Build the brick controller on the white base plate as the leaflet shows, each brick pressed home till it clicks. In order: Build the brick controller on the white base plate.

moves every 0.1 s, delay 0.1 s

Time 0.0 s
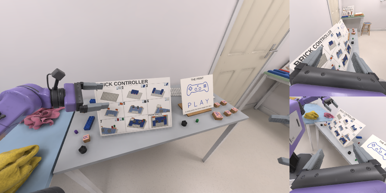C537 R584561288421539547531459586094e630584190 L459563335580531552543531415094e372589249 E518537

hold
R500499500 L500499500
R500495500e500495500 L500495500e500495500
R500489500e500489500 L500489500e500489500
R500483500e500483500 L500483500e500483500
R500478500e500479500 L500478500e500479500
R500474500e500474501 L500473500e500475501
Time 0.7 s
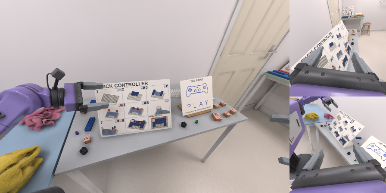C537 R584561288421539547531459586094e630585191 L459563335580531552543531415094e372589249 E518537

R500468500e501471501 L500468500e500471502
R500467500e501470501 L500468500e500470502
R500468500e501470501 L500469500e500470501
R500472500e500472500 L500471500e500472500
R500472500e500472500 L500471500e500472500
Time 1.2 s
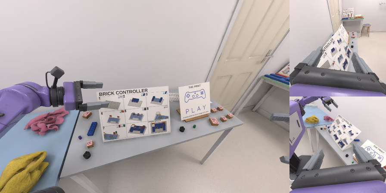C537 R584559288421539547531459586094e630584191 L459562335580531552543531415094e372590250 E518537

R500472500e500472500 L500472500e500472500
R500471500e500472500 L500472500e500472500
R500472500e500472500 L500472500e500472500
R500472500e500472500 L500472500e500472500
R500473500e500472500 L500472500e500472500
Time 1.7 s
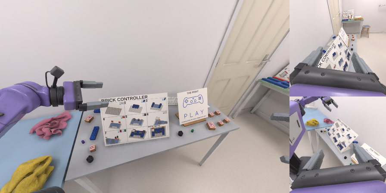C537 R584559288421539547531459586094e630584191 L459562335580531552543531415094e372590250 E518537

R500473500e500473500 L500473500e500473499
R500473500e500473500 L500473500e500473499
R500472500e500472500 L500472500e500472499
R500473500e500472499 L500473499e500472499
R500474500e500474499 L500474499e500474500
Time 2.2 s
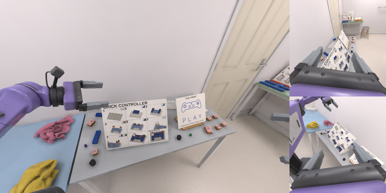C537 R584559288421539547531459586094e630585191 L459562335580531552543531415094e372590250 E518537

R500478500e500477499 L500478500e500478499
R500475500e500476500 L500475500e500476500
R500475500e500475500 L500475500e500475500
R500476500e500476500 L500477500e500476499
R500479499e500477499 L500479500e500477499
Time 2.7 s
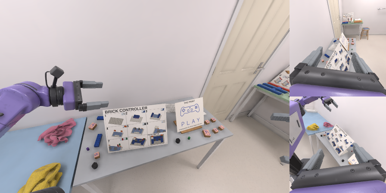C537 R584559288421539547531459586094e630584191 L459562335580531552543531415094e372589249 E518537

R500480500e499479499 L500480500e500479498
R500485500e499481498 L500484500e500481497
R500490500e499488499 L500490500e500487497
hold
hold
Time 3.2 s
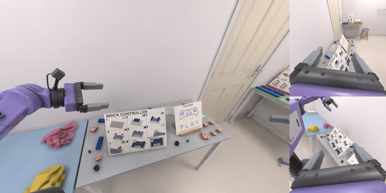C537 R584561288421539547531459586094e630584190 L459563335580531552543530415094e372589249 E518537

hold
hold
L501498500500501499500
L502495501501502497500
L505491504501503493500e500495503
L506486508502505489500e499492503
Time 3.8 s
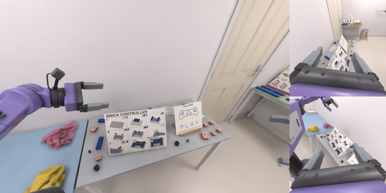C537 R584561288421539547531459586094e630584190 L459562336581529551543530415094e372589249 E518537

L506481514502505484500e499488505
L502476522503503480500e498490506
L496474533504498476500e499490509
L485476547504492474500e499487510
L473483561502484474500e500487513
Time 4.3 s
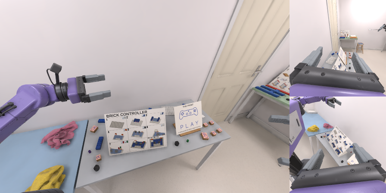C537 R584561288421539547531459586094e630584190 L460553344587504549547522414094e371584252 E518537

L459495574499477477500e500488515
L447514582494469481500e500490516
Re501499499 L435537586489464487500e501490516
L428562582482461493500e502490517
L424583572476461500500e502493517
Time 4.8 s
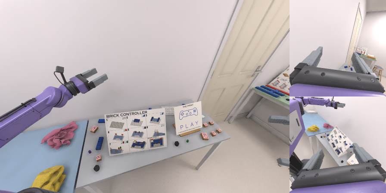C537 R584561288421539547531459586094e630584190 L440558377560485579580500439094e372580258 E518537

L426599556471464506500e503494516
L431609537467469510500e503496516
L439611518465474512500e503498514
L449603502465480512500
L461592491467486510500
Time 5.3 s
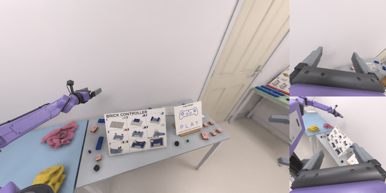C537 R584561288421539547531459586094e630583190 L410601396516529595599493486094e373577265 E518537

R500499500 L471575485472491508500
L480555485478494506500
L488535488486497504500
L494517493
L498506497497499500500
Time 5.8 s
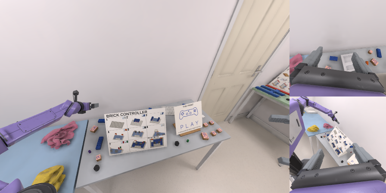C537 R584561288421539547531459586094e630583190 L399628391501560580600500499094e374577269 E518537

hold
hold
hold
L501507503500501500496
L501516505
